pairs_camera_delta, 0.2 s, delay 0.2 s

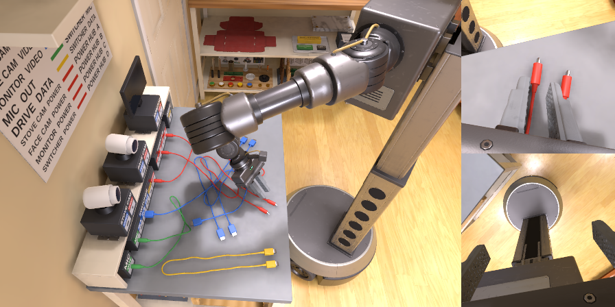R 349 -552 967, 1 63 78, 60 -63 50, 110. L 109 127 1020, 56 75 36, -54 66 -52, 20. Base. Camera 924, -1 -63 -78

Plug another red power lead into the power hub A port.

R: position x=+0 y=+0 z=+0 | L: position x=+1 y=+1 z=+2 rotation rx=+0.0 ry=-0.3 rz=-0.4
